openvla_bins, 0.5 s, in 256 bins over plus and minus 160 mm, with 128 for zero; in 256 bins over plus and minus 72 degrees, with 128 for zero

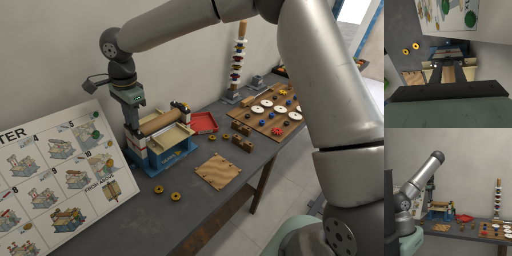R -178 -18 644, -2 78 62, -70 -45 55, 27. Base. Camera 569, 2 -78 -62

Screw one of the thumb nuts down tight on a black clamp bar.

193 96 138 127 152 147 101 128 128 128
